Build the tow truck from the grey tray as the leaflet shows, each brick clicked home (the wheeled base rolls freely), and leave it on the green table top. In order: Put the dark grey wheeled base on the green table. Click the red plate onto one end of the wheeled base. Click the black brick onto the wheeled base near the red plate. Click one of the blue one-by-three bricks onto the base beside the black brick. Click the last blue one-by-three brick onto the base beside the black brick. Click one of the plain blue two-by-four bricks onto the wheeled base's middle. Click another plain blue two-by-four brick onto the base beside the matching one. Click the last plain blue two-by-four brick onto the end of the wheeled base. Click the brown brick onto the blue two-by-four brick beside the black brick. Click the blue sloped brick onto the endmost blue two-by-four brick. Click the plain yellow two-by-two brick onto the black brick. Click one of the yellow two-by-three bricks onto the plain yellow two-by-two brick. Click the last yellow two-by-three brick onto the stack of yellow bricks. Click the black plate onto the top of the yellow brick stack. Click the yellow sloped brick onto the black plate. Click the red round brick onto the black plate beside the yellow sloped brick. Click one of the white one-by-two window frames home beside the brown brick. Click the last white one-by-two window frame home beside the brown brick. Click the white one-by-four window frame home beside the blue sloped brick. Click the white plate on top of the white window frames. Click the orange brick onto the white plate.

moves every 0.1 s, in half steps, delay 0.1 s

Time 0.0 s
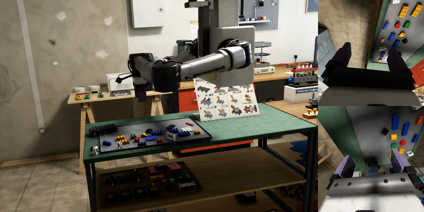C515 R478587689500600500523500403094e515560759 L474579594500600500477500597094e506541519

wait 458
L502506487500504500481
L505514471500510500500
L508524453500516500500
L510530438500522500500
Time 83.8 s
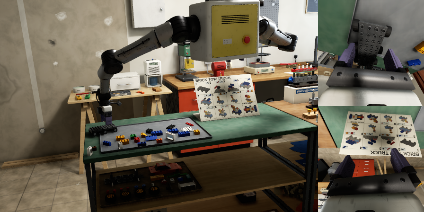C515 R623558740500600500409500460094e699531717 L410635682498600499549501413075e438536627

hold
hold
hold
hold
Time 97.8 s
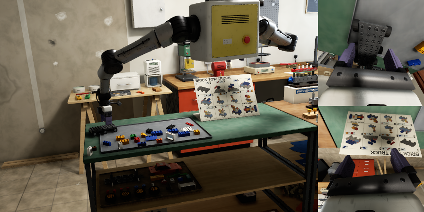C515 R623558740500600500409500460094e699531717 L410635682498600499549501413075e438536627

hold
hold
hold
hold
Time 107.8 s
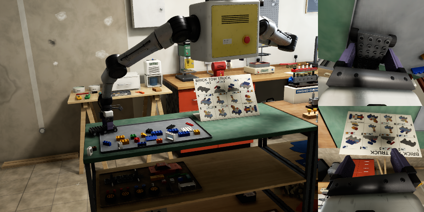C515 R623558740500600500409500460094e699531717 L411644684497600500548501412075e442542632

L500500500500500500460
L499500498500500500460
L500500500500500500460
L500500500500500500490
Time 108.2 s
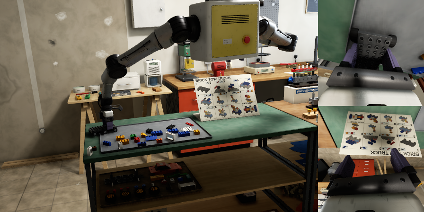C515 R623558740500600500409500460094e699531717 L411644684497600500548501412064e442543632

L500498500500500500490
L502486499501500496490
L506470500500500494500
L529464499
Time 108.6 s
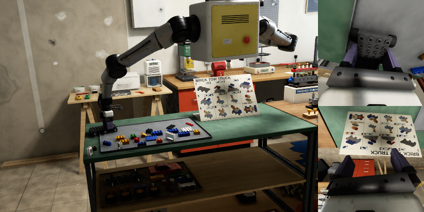C515 R623558740500600500409500460094e699531717 L412643684498600500548501412063e442542631

L558470498500502500500
L589482495500504500500
L605490494499504498500e487478479
L609494494499504498500e492486488
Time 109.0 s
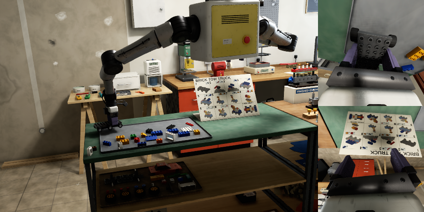C515 R623558740500600500409500460094e699531717 L423637684499600500547500412063e438536625

L609494494500504500500e498494492
L613496493500506500500e501502497
L614496495499506498500e503508503
L611496494499506498500e507516508
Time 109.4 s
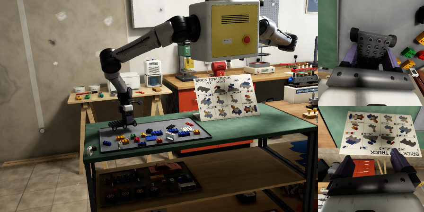C515 R623558740500600500409500460094e699531717 L446635682499600500544500410063e437534623

L609496494e509516514
L611498494500504500500
L612500496500506500500
L611500494
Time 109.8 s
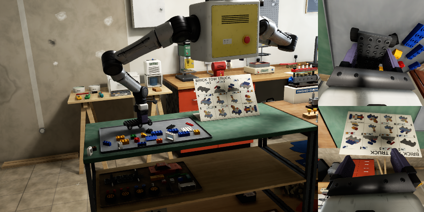C515 R623558740500600500409500460094e699531717 L470635681500600500541500409063e439538625

L611500494500504500500
L611500494500506500500
L611500494
L609500494499504498500
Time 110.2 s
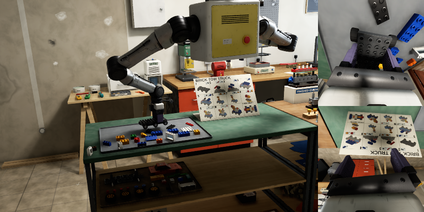C515 R623558740500600500409500460094e699531717 L494635680500600500537500407063e444546631

L609500494499506498500e544542547
L611500494500506500500
L612498496500506500500
L613498493500504500500
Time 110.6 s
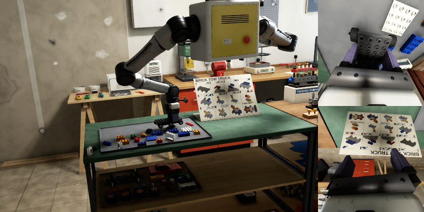C515 R623558740500600500409500460094e699531717 L517635679500600500534500406063e453555641

L611500494500504500500
L611500494500504500500
L609500494500506500500e579542544
L609498494500506500500e583538543
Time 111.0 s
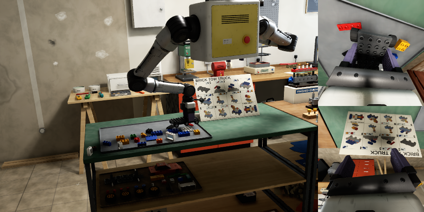C515 R623558740500600500409500460094e699531717 L541635678500600500531500405063e468566649

L609500494500504500500e590536538
L611500494500504500500
L611502494500506500500
L611506494500506500500
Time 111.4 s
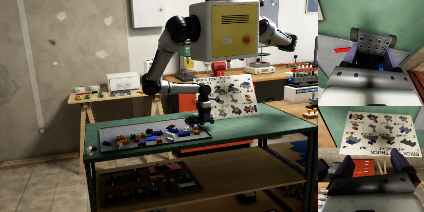C515 R623558740500600500409500460094e699531717 L565635676500600500528500404063e487574658

L609512494
L603518494500504500500
L592524493
L566532496499504498500
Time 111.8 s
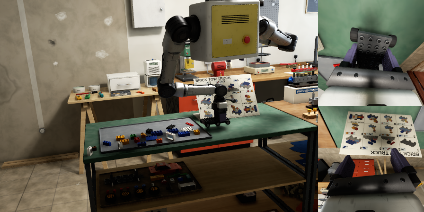C515 R623558740500600500409500460094e699531717 L588638675500600500524500403063e508579661

L537538499
L513530500
L504516499
L500506500
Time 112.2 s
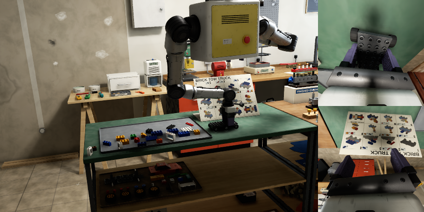C515 R623558740500600500409500460094e699531717 L598645675500600500522500403063e519581660

L500504500500500500500
hold
hold
hold
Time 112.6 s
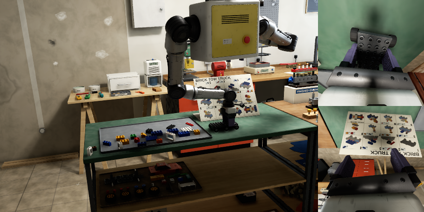C515 R623558740500600500409500460094e699531717 L598645675500600500522500403063e520581660

L500500500500500500500
hold
hold
hold
R490510495500496500483e496500506 L500500500500500500510
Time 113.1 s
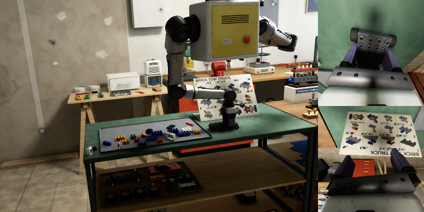C515 R623558740500600500409500460094e699531717 L598645675500600500522500403063e520581660

R478520490500490500500e487504513 L500498500500500500505
R461534483500484500500e474518519 L497486499
R449546479500478500500e464528524 L492474501
R436558472500472500500e451546524 L471466509500496500500
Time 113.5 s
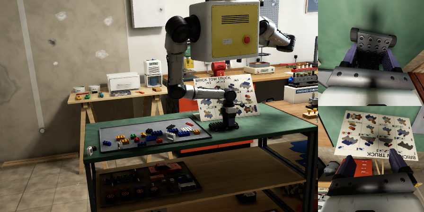C515 R619562738500600500411500454082e696532720 L598644675500600500522500403063e520581660

R429566468500468500500 L449468518500490500500
R426568461501466502500 L423480527500486500500
R430568457500464500500 L403494533498482501507
R439566454500462500500 L396500537498482501500
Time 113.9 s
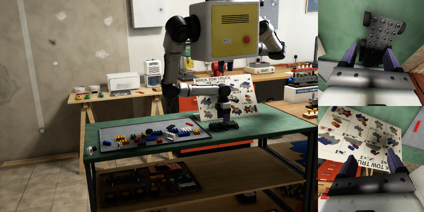C515 R604575731500600500424500435077e684544724 L588638678500600500528500404068e509579661

R445562453500462500500 L395502540500482500500
R454560448500464500500 L398508537500482500500
R461560443500464500500 L398512535500480500500
R472560440498462501500 L400516536500482500500
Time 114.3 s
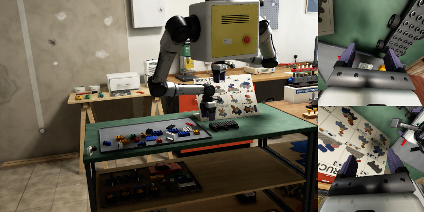C515 R592589721500600500445500417077e673556723 L566638686500600500541500409075e491576658

R480562437498462501500 L404518535500482500500e441476485
R489564434500462500500 L419518530500486500500
R496568430501464502500 L438518522500488500500
R508572426500464500500 L462516512
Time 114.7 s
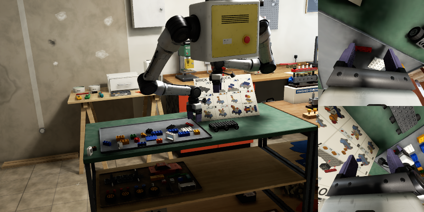C515 R588602708500600500470500405077e668563719 L546642693500600500552500415075e479571654

R516574426500464500500 L481514506501496502500
R523574428500466500500 L493508504
R525574429500468500500
R528574430500468500500
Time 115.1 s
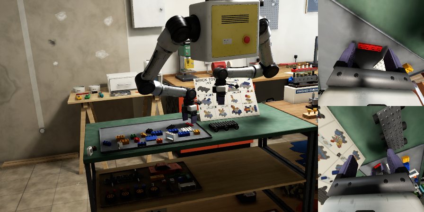C515 R590618692500600500496500400077e670568712 L541645695500600500556500417075e477571653

R529572432498470501500
R526562443498476501500
R518550458500482500500
R509534476500490500500
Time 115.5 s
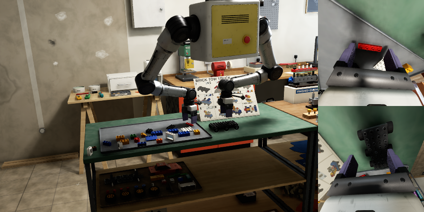C515 R596633678500600500517500402077e672572705 L541645695500600500556500417075e477571653

R505522488500496500500
R503510497500498500500
L500502500
hold
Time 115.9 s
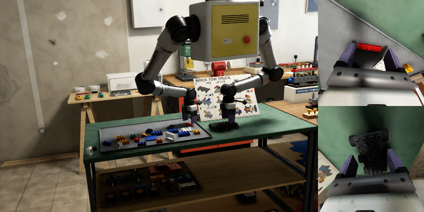C515 R598638675500600500523500403077e672573703 L541645695500600500556500417075e477571653

hold
hold
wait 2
R503510501 L499508503
R504518501500502500500e499500503 L497516503501500497500
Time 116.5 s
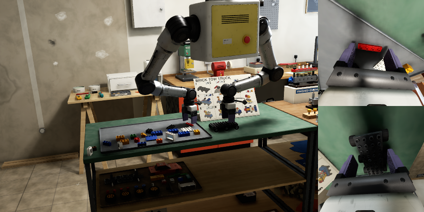C515 R598638675500600500523500403077e672573703 L541645695500600500556500417075e477571653

R504524499 L499518503
R500522500 L500516500
R500520500 L500514500
R500516500 L500512500
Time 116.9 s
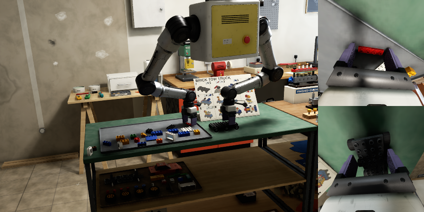C515 R598643675500600500522500402077e672573703 L540648696501600500556500417075e478572652

hold
hold
L500500500
R500500500500500500460 L500500500500500500460
R500500500500500500460 L500500500500500500460
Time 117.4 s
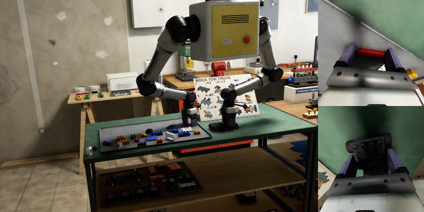C515 R598645675500600500522500402077e671574703 L540650696501600500556500417075e478572652

R500500500500500500460 L500500500500500500460
hold
R500500500500500500460 L500500500500500500460
R500500500500500500490 L500500500500500500460
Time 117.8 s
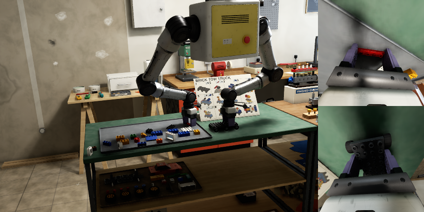C515 R598645675500600500522500402063e671574702 L540650696501600500556500417064e478572652

R500500500500500500490 L500500500500500500490
R500500500500500500490 L500500500500500500490
L500494500500500500490
L500482500
L508468493500502500500
L523462480500508500500
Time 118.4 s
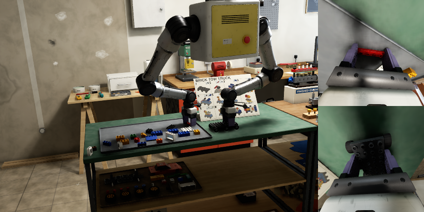C515 R598645675500600500522500402063e671574703 L540648696501600500556500417064e478572652

L542464466498514501500
L558470452498518501500
L568478445500522500500
L571484439500524500500e532514509
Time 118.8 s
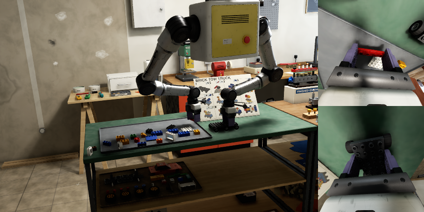C515 R598645675500600500522500402063e671574702 L548641689500600500548500412064e479572653

L572488441500524500500
L570490442500522500500
L563496446500520500500
L551502456500518500500
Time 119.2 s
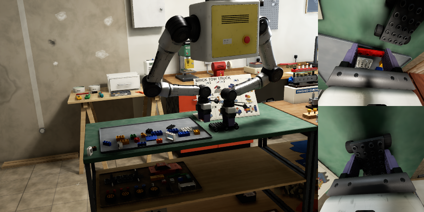C515 R598645675500600500522500402063e671574702 L563638677500600500532500405064e486576654

L535506472500512500500
L520510483500506500500
L508510493
hold
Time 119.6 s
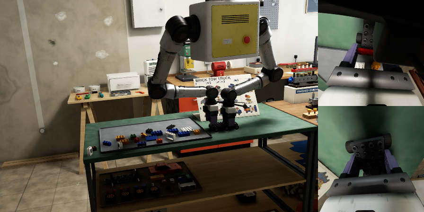C515 R598645675500600500522500402063e671574702 L572639670500600500523500403064e493579654

hold
L500500500
hold
hold
L503504497
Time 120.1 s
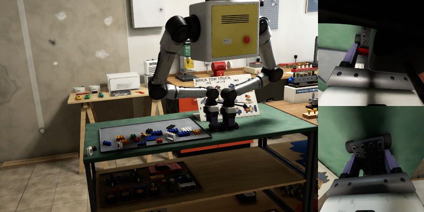C515 R598645675500600500522500402063e671574702 L572640669500600500523500403064e493579653

L505508496
L505508496
L502506499
L500506500
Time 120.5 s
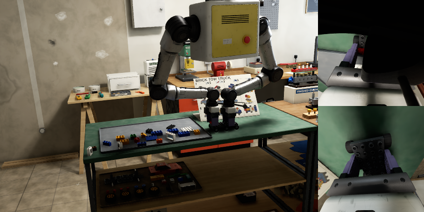C515 R598645675500600500522500402063e671574702 L573641669500600500523500403064e494579653

L500506500
L499506498
L497506499
L496510499498500501500
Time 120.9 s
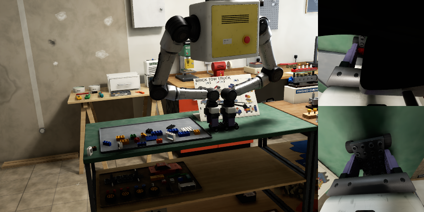C515 R598645675500600500522500402063e671574702 L573642669500600500523500403064e494580653

L495514497
L495516497
L495514497
L495514497
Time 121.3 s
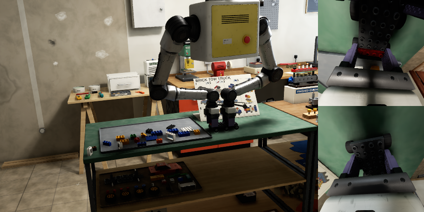C515 R598645675500600500522500402063e671574702 L573643669501600500523500403064e494580652

hold
L497510499
L497506499
L500502500
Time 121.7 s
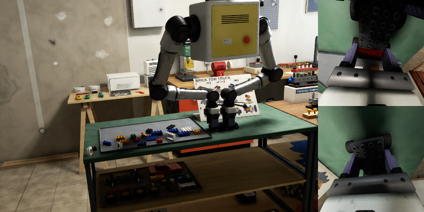C515 R598645675500600500522500402063e671574702 L573643669501600500523500403064e494580652

L500500500
L500500500500500500500
hold
hold
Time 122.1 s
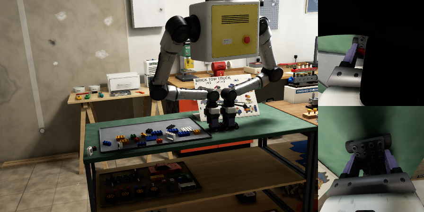C515 R598645675500600500522500402063e671574703 L573643669500600500523500403064e494580653

R500500500500500500510 L500500500500500500510
R500500500500500500505 L500500500500500500505
hold
hold
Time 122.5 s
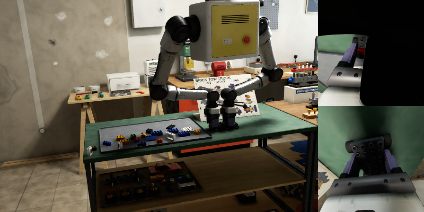C515 R598645675500600500522500402066e671574702 L573643669500600500523500403073e494580653

hold
hold
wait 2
R500492500 L500492500
R500478500 L500476500
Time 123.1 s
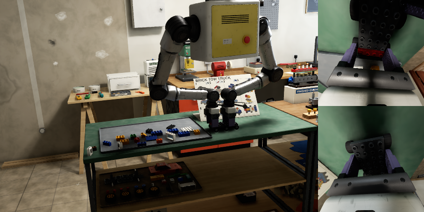C515 R598645675500600500522500402068e671574702 L573643669500600500523500403069e494580652

R513464506 L484468501500504500500
R534456514 L458466501500508500500e455476510
R560460525 L429474500500514500500
R583468536 L408486500500520500500
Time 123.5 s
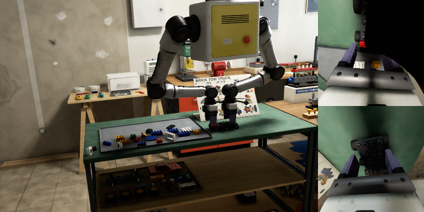C515 R601638676500600500522500402068e675570704 L569637669500600500520500402069e489577654

R597476540500500500509 L395496500500522500500
R601478541 L391498499500522500500
R603480540500498500500 L391498499500524500474
R603486540 L391500499500524500500
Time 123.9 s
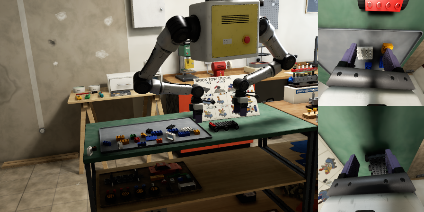C515 R621632684500600500522500402068e693554706 L548635669501600500505500400069e470567651

R604490542 L391500499498524501500
R602494543 L391502499499522503500e430436472
R597494540 L391506501500522500500e438436470
R585494536 L391508501500522500500e445440465
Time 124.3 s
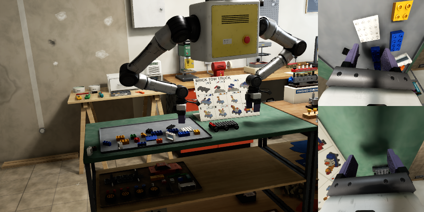C515 R642629693500600500522500403077e706533705 L524635668500600500487500401055e454554644

R565496527 L391510499500522500500e452444463
R546498519 L391512499500524500500
R526500510 L391512499500524500500
R512500505 L393510501501522502500
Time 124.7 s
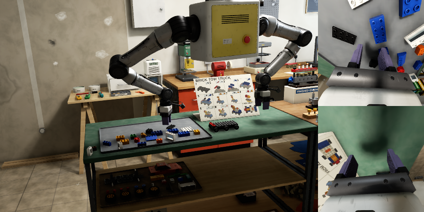C515 R657628699500600500522500403077e712521703 L501637668501600500471500404043e444542636

L403510500501520502500
L422512500500516500500
L446514501500512500500
L469514502
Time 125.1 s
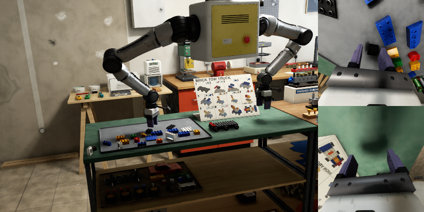C515 R659628700500600500522500403077e712520703 L481639668500600500457500410043e438534631

L485510500500504500500
hold
hold
hold
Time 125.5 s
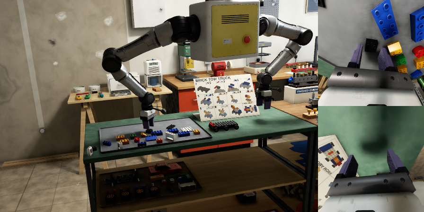C515 R659628700500600500522500403077e712520703 L477641668501600500454500411043e438534630

L501514497
L501528497
L501530497
L502520499
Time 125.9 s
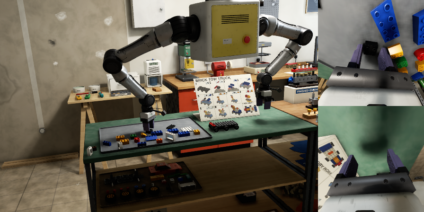C515 R659629700500600500522500403077e712520703 L477645668500600500454500411043e439536631

L500514500
L500514500
hold
hold
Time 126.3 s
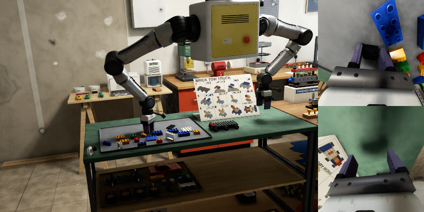C515 R659628700500600500522500403077e712520703 L477648668500600500454500411043e440538632

hold
L500500500501500502460
L500500500500500500460
L500500500500500500460
L498500501500500500462
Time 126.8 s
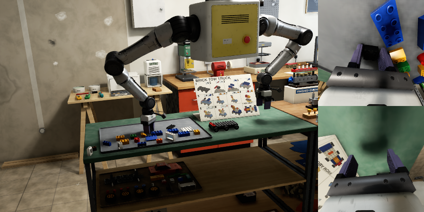C515 R659628700500600500522500403077e712520703 L477648668500600500454500411038e440538632

hold
hold
L500492500
L500478500
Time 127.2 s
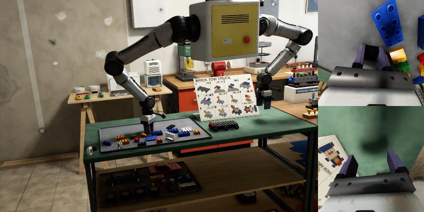C515 R659628700500600500522500403077e712520703 L477648668500600500454500411031e440538632

L510464499500498500500
L532456500500494500500e491482499
L559460502500488500500e501498510
L589472503500484500500e513520521
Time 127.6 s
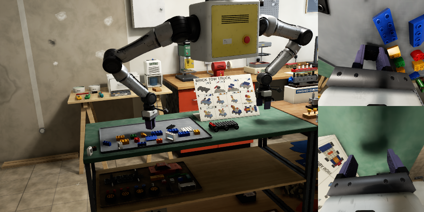C515 R659629700500600500522500403077e712520703 L481640668500600500457500410031e439535631

L606484502500480500500
L612488502500478500500
L610488503500478500500
L608488503500480500500
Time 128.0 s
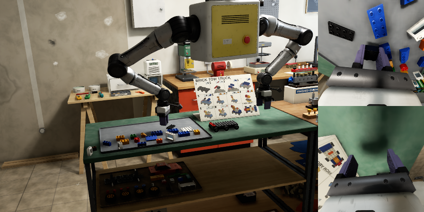C515 R659628700500600500522500403077e712520703 L503637668500600500470500404031e443542636

L610488503499480498500
L611488504499478498500
L610492503500478500500e565554546
L610496503500480500500
